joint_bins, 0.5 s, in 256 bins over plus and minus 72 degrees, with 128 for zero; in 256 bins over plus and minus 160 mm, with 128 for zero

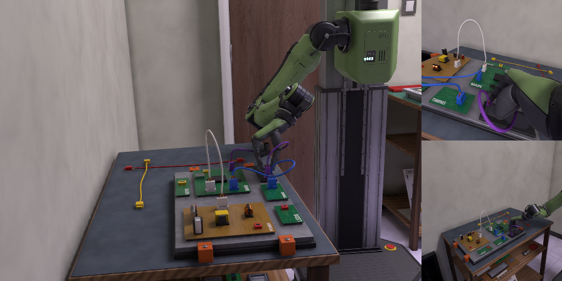R joints 4 40 119 -104 103, 464 -427 849, 41 -3 -91, -1 -100 3, 3, tips 14 34 124, 16 59 126, 6 45 62, -11 43 56. Torso joints 627. Base. Camera 1671 -613 1271, -96 3 -27, 4 100 -5

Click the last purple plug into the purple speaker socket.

126 129 129 128 129 0 128 128 128 128 128 128 128 128 128 128 128 128 128 128 128 128
